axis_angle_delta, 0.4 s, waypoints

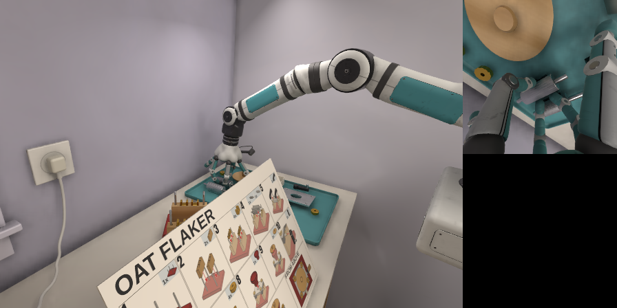R 780 75 811, 7 11 -99, -21 97 9, 35, tips 0 -25 147, 111 -36 131, 15 21 147, -15 21 147, -113 -36 129. Base. Camera 166 722 1259, 62 -70 -36, -73 -68 4

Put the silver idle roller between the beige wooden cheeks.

position: 0.0 0.1 -0.6; rotation: -0.81 0.54 -0.21 0.1; gripper: 1.5; thumb: 0.0 1.0 -0.3; index: 0.0 0.0 0.0; middle: -0.5 -0.7 -0.3; ring: 0.5 -0.7 -0.3; little: 0.2 0.1 0.2
base: 0.0 0.0 0.0
